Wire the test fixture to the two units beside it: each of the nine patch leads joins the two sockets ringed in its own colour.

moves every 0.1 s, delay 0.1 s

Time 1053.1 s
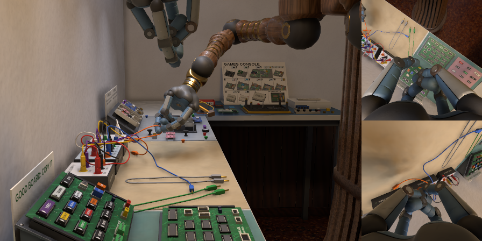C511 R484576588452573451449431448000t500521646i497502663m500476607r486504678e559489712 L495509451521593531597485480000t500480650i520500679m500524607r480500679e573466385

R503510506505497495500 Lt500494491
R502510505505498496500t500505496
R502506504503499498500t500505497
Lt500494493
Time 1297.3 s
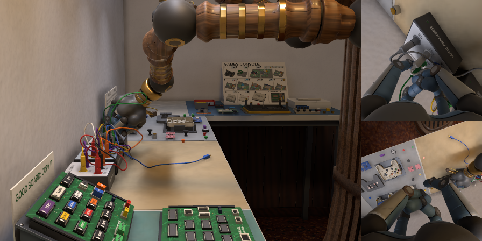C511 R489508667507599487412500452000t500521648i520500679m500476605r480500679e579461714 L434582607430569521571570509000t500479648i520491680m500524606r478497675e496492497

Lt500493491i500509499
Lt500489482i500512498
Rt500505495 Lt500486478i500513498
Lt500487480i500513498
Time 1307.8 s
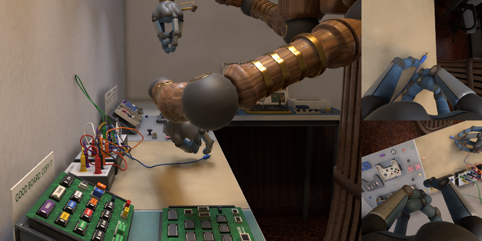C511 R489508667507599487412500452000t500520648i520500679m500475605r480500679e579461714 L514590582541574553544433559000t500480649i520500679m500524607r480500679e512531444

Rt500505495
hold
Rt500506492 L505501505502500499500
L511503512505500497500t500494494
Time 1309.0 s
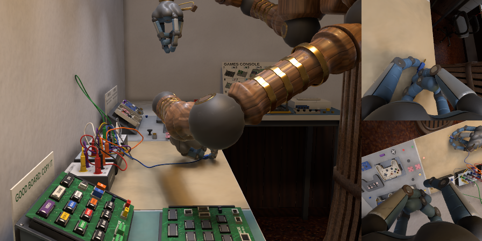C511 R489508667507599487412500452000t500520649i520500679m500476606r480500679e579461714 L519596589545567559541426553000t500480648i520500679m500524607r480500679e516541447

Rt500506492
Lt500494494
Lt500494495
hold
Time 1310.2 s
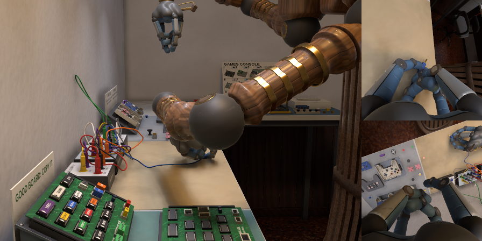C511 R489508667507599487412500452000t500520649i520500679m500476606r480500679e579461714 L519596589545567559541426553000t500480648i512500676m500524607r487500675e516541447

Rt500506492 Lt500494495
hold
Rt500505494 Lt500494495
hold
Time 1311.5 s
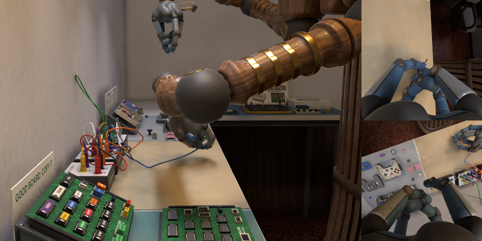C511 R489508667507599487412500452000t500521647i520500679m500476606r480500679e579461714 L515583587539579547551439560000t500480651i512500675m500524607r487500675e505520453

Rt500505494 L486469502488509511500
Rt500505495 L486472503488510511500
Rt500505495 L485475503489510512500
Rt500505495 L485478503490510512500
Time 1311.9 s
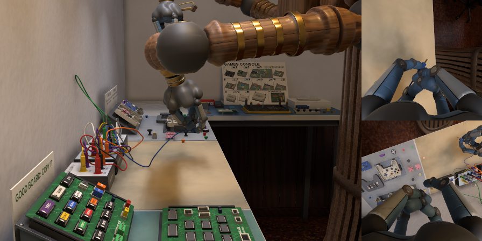C511 R489508667507599487412500452000t500520649i520500679m500475605r480500679e579461714 L509571588530592527569460561000t500480651i512500675m500524607r487500675e498499467

L485480504491511512500
Rt500506492 L484482505491511513500e496467535
L483485505491511513500e498469534
Rt500506492 L483486506492512513500e500472530
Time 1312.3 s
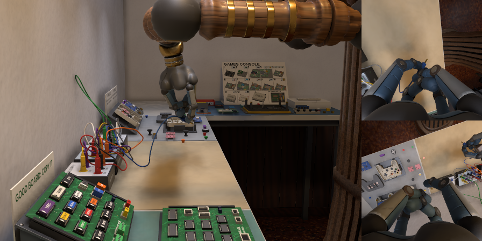C511 R489508667507599487412500452000t500520648i520500679m500476606r480500679e579461714 L500563590515598509583482552000t500480651i512500675m500524607r487500675e496484481

L484488505493512514500e501477527
Rt500505494 L483488505494512514500e502479524
L483489506495512514500e503480522
Rt500505495 L482490505495512514500e504481520
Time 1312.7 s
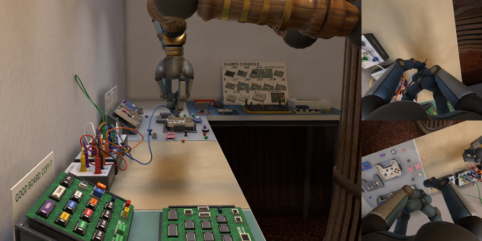C511 R489508667507599487412500452000t500521648i520500679m500475605r480500679e579461714 L492558592495600498593505536000t500480651i512500675m500524607r487500675e497474491

Rt500505495 L481492505496512514500
Rt500505496 L480493506497512514500
L479494505497512515500
Rt500506492 L480495505498512515500
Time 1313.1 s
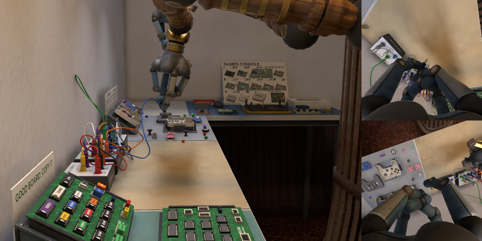C511 R489508667507599487412500452000t500520649i520500679m500476606r480500679e579461714 L481554595474596495595527518000t500480651i512500675m500524607r487500675e499468496

L479497505499513514500e502492505
L477498505499513514500e502492503
L476499505500513514500
L475501505501513514500
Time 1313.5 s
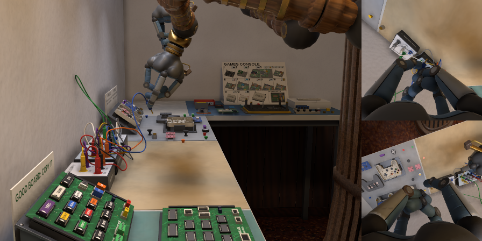C511 R489508667507599487412500452000t500521647i520500679m500476606r480500679e579461714 L470553598453589500589547498000t500480651i512500675m500524607r487500675e500465497

Rt500505494 L473502504502513514500
Rt500505495 L472503504503514514500e498505488
Rt500505495 L470507503504514513500e497509486
Rt500505495 L467511502505513513500e496515483
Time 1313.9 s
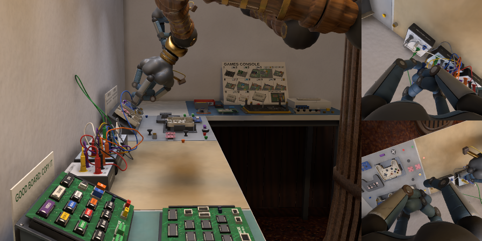C511 R489508667507599487412500452000t500520648i520500679m500475605r480500679e579461714 L459554601439579512577562485000t500480651i512500675m500524607r487500675e499466494

L468520500505512511500e495523484
Rt500506492 L474531499504510509500e494531488
L483533498503506506500e495531494
Rt500506492 L493529499502503503500e497524499
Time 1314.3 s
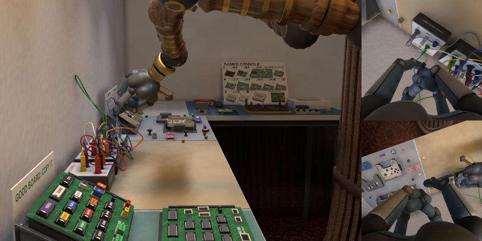C511 R489508667507599487412500452000t500520648i520500679m500476606r480500679e579461714 L443564603430566528562575475000t500480651i512500675m500524607r487500675e497477487

L499518499
Rt500506494 L501507499
L502501499501500500500
Rt500505495
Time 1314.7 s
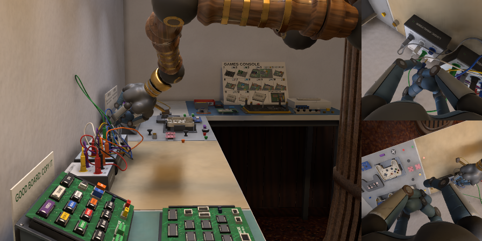C511 R489508667507599487412500452000t500521648i520500679m500475606r480500679e579461714 L442571603430565530560576476000t500480651i512500675m500524607r487500675e496481487

Rt500505495
hold
hold
Rt500506492 L503503500500500501500
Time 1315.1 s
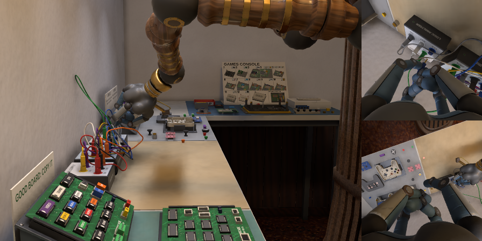C511 R489508667507599487412500452000t500520649i520500679m500476606r480500679e579461714 L442571603430565530560576476000t500480651i512500675m500524607r487500675e496481487

Rt500506491 L506506500500499502500
Rt500506492 L510505500500499502500
L513502500
L514500500e500500504
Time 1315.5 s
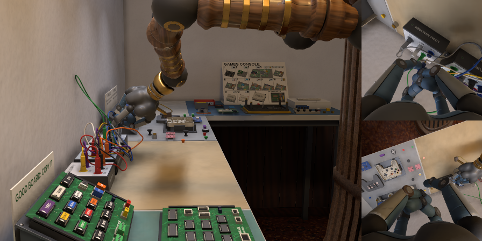C511 R489508667507599487412500452000t500521647i520500679m500476606r480500679e579461714 L445573603428563530559577476000t500480651i512500675m500524607r487500675e496484488

Rt500505494 L513499499e500499504
Rt500505495 L510499499e500500503
Rt500505495 L506499499
Rt500505495 L498498499
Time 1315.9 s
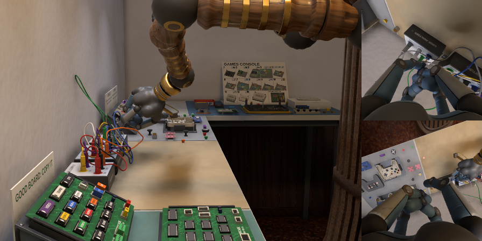C511 R489508667507599487412500452000t500520649i520500679m500475605r480500679e579461714 L450574603428563530558578476000t500480651i512500675m500524607r487500675e496483489

L492496499
Rt500506492 L489496499
L490496499
Rt500506492 L494497498
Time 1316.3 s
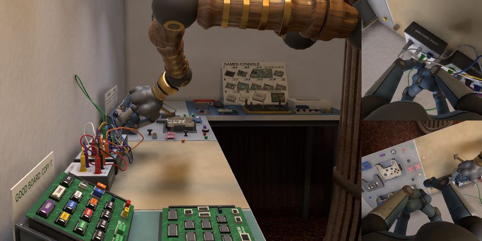C511 R489508667507599487412500452000t500520648i520500679m500476606r480500679e579461714 L446573603428563529559577476000t500480651i512500675m500524607r487500675e496483488

hold
Rt500506494
hold
Rt500505495
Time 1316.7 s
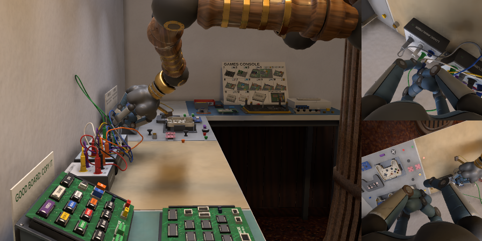C511 R489508667507599487412500452000t500521649i520500679m500475606r480500679e579461714 L444572603428563530559577476000t500480651i512500675m500524607r487500675e496483488

Rt500505495
hold
hold
Rt500506492 L502501499
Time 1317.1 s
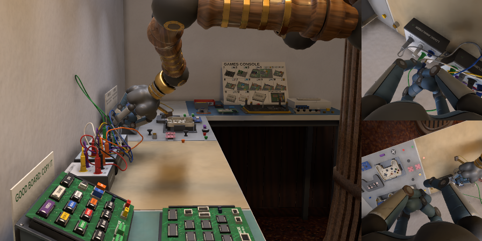C511 R489508667507599487412500452000t500520649i520500679m500476606r480500679e579461714 L445572603428563530559577476000t500480651i512500675m500524607r487500675e496483488

Rt500506491 L504504499
Rt500506492 L509503500e500501505
L514500500e500499505
L517499500e500501504
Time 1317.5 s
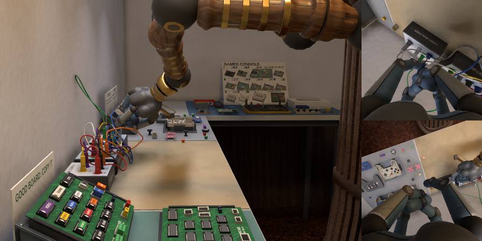C511 R489508667507599487412500452000t500521648i520500679m500476606r480500679e579461714 L448574603428563530559578476000t500480651i512500675m500524607r487500675e496483488

Rt500505494 L518501500e500503505
Rt500505495 L517501501e500503506
Rt500505495 L516500501e500503506
Rt500505495 L512500500
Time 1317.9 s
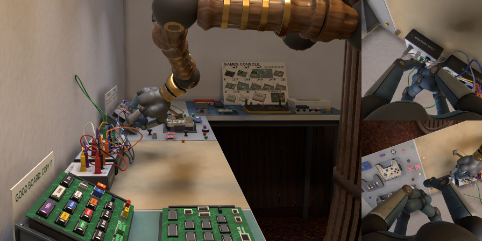C511 R489508667507599487412500452000t500520649i520500679m500475606r480500679e579462713 L455574604428563530558578476000t500480651i512500675m500523607r487500675e496484490

L507499500
Rt500506492 L497496499
L488494498
Rt500506492 L481494497e500496498
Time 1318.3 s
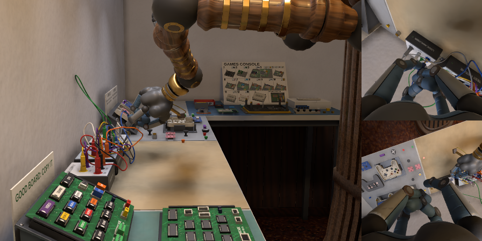C511 R489508667507599487412500452000t500520648i520500679m500476606r480500679e579462713 L454573604428563529559578476000t500480651i512500675m500524607r487500675e496484489

L478495497e500496499
L481497497e500499499
Rt500505494 L487499498
Rt500505495 L493498499
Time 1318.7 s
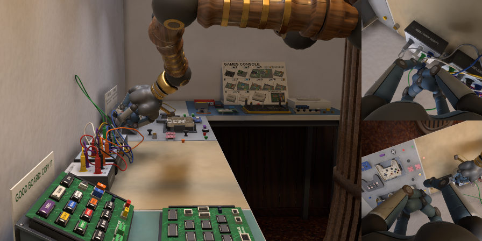C511 R489509667507599487412500452000t500521648i520500679m500475606r480500679e579461714 L446572603428563529559577476000t500480651i512500675m500524607r487500675e496482488

Rt500505496
hold
hold
Rt500506492
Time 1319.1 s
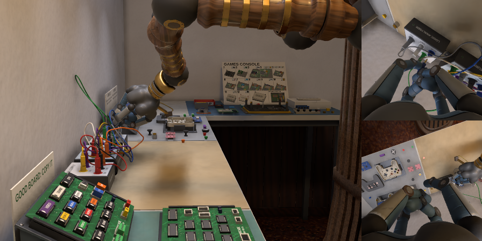C511 R489508667507599487412500452000t500520649i520500679m500476606r480500679e579461714 L444572603428563530559577476000t500480651i512500675m500524607r487500675e496482488

Rt500506491
Rt500506492
L502502499
L503505499
Rt500505494 L502506499
Rt500505495 L501506499
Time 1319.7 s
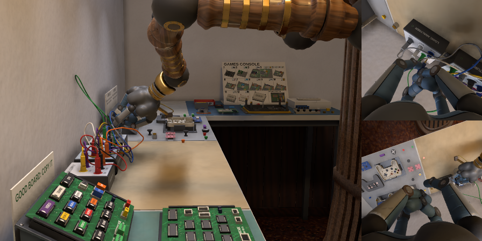C511 R489508667507599487412500452000t500521648i520500679m500475606r480500679e579461714 L445573603428563530559577476000t500480651i512500675m500524607r487500675e496483488

Rt500505495 L501504499
Rt500505495 L501502499
L501502499
Rt500506492 L501503499
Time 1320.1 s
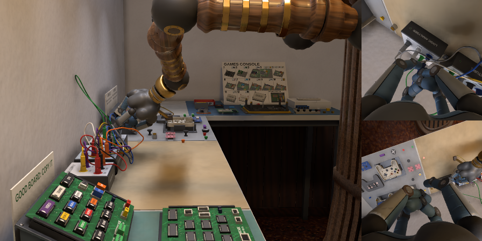C511 R489508667507599487412500452000t500520649i520500679m500476606r480500679e579461714 L445576603428563530559578476000t500480651i512500675m500524607r487500675e496486488

Rt500506491
Rt500506492
hold
hold
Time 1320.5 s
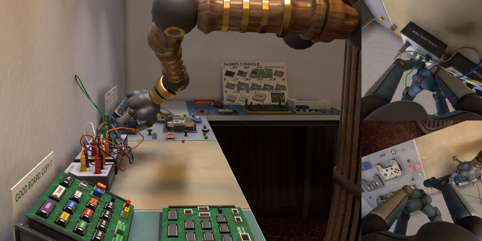C511 R489508667507599487412500452000t500521647i520500679m500476606r480500679e579461714 L445576603428563530558578476000t500480651i512499675m500524607r487499675e496486488

Rt500505494
Rt500505495 L501501499
Rt500505496 L501504499e500501504
L501507499
L500509499
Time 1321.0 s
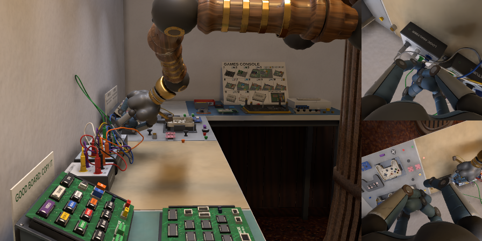C511 R489508667507599487412500452000t500520649i520500679m500475606r480500679e579461713 L445577603428563530558578476000t500480651i512498675m500524607r487498675e496486489

Rt500506492 L500510499
Rt500506491 L500509499
Rt500506492 L500509499
L500510499
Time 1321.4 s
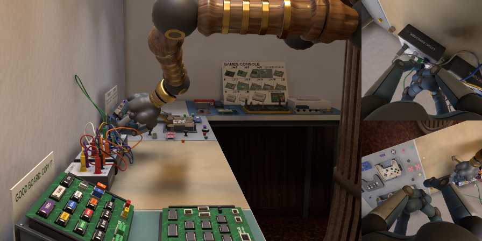C511 R489508667507599487412500452000t500521647i520500679m500476606r480500679e579461713 L445579603428563530558578476000t500480651i512495675m500524607r487495674e496488489

L499510499500500499500t500494491
Rt500505494 L499509499
Rt500505495 Lt500494491
Rt500505495 L499506499
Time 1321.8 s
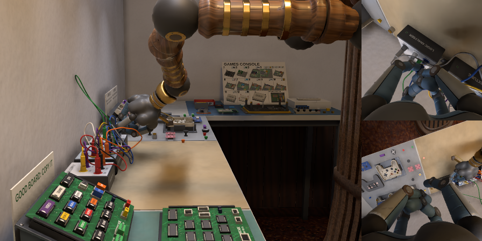C511 R489508667507599487412500452000t500520649i520500679m500475606r480500679e578462713 L445580603428562530558578477000t500480648i512493674m500524607r487493674e496489489

Rt500505495
Lt500494494
Rt500506492 Lt500494495
Rt500506491
Rt500506492
Lt500494493i503502498r498502498
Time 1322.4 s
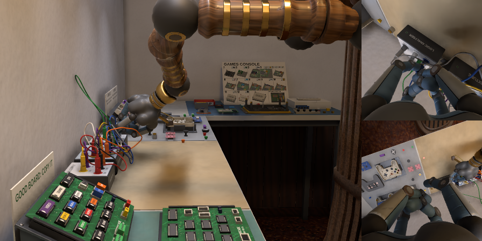C511 R489508667507599487412500452000t500521647i520500679m500476606r480500679e579462713 L445580603428563530558578477000t500480651i512493674m500524607r487493674e496489489

Lt500494491i509501500r491501500
Rt500505494 L500505499i510501500r490501500
Rt500505495 Li510502500r490500500
Rt500505496 Li507504503r494502502
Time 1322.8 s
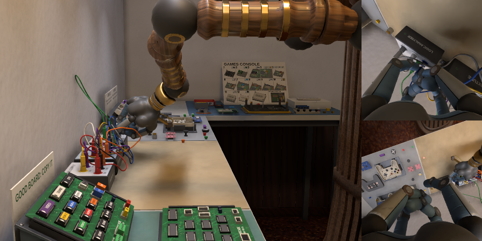C511 R488509667507599487412500452000t500521648i520500679m500475606r480500679e579462713 L445582603428563530559578477000t500480648i517493673m500524607r481494673e496490489

Li501505504r501504503
Lt500494494i496506502r507504501
Rt500506492 Lt500494495i496505502r507503501
Rt500506491 Li500505503r503502502
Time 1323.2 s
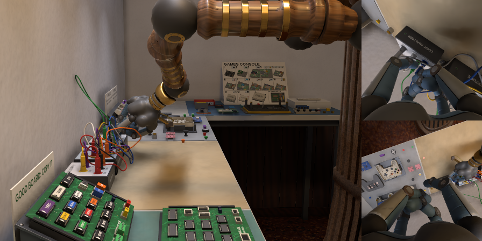C511 R489508667507599487412500452000t500520649i520500679m500476606r480500679e579461713 L445581603428563530559578477000t500480649i518496675m500525607r480498675e496490489

Rt500506492 Lt500494494i502503504
Li503503504r499501503
Lt500494491
Rt500505494
Rt500505495 L500499499
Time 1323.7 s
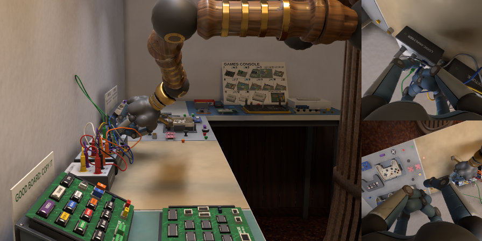C511 R489508667507599487412500452000t500521648i520500679m500475606r480500679e579461713 L445581603428563530559578477000t500480648i518497678m500524607r480500679e496490489

Rt500505495 L500493500499501497500e500491503
Rt500505495e497501500 L499487500497502494500e500481502
L498485499496503491500t500494494e502475503
Rt500506492 L498488499495504488500t500494495
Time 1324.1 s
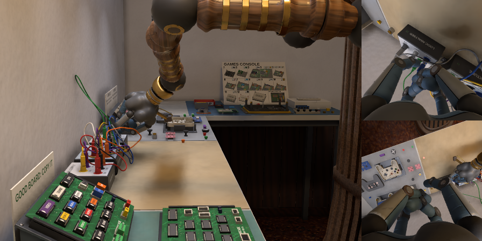C511 R489509667507599487412500452000t500520649i520500679m500476606r480500679e579461714 L445579603433568529563573473000t500480648i518500679m500525607r480500679e496485489

Rt500506491 L497487500494504487500t500494495
Rt500506492 L497490500493505486500t500494494
L496491501493505486500
L497492501494504487500t500493491
